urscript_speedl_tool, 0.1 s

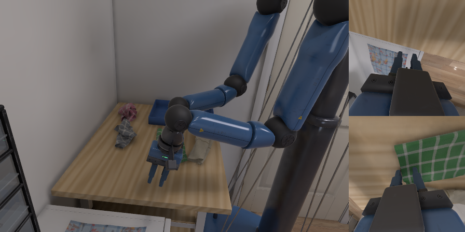R 35 560 768, 0 100 4, -7 -4 100, 32. L -25 497 555, -24 97 0, 97 24 -8, 26. Base. Camera 583, 3 44 90, 100 -6 0

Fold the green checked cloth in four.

speedl(in_tool([0.003, -0.001, 0.032, 0.00, 0.00, 0.00]), a=5) # right
rq_move(169) # right
speedl(in_tool([0.000, 0.000, 0.000, 0.00, 0.00, 0.00]), a=5) # left
rq_move(186) # left
set_base([0.000, 0.000, 0.00])
